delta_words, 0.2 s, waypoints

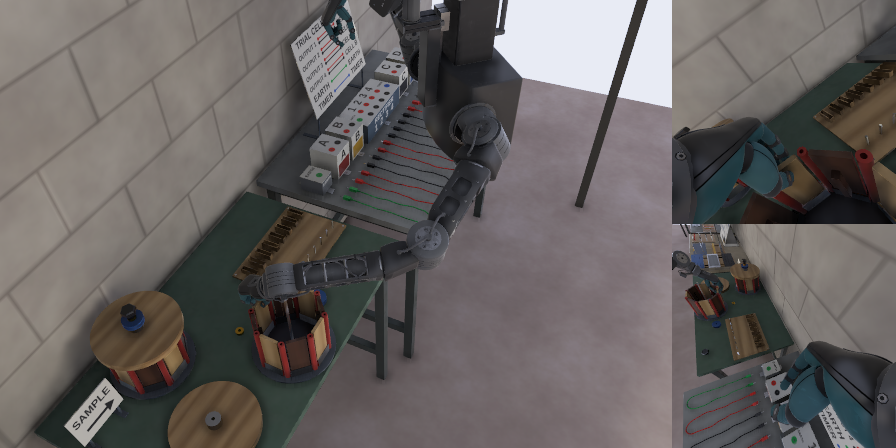R -25 937 1735, 44 88 -17, -88 38 -29, 13, tips 15 27 125, 15 66 126, 6 43 74, -10 40 66. L -279 1287 992, -4 100 6, 83 6 -55, 5, tips 17 -40 122, 22 -60 125, 4 -59 122, -10 -41 66. Base. Camera 1434, -4 71 70, 100 6 0

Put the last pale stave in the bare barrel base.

R right 0t500500500i500500500m500500499r500500500 L up 13 open 4t500503500i500497500m500497500r500500499
